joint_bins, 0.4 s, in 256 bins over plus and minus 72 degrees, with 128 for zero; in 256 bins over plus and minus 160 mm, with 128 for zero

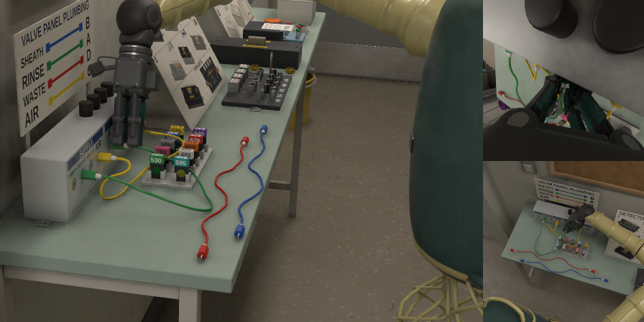R joints 104 37 77 104 114 60 -121, 727 7 75, -3 45 -89, 1 -89 -45, 13. Torso joints 539. Camera 295 1387 628, 14 -91 -38, -99 -17 4

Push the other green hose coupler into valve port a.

128 127 128 127 128 128 127 0 128
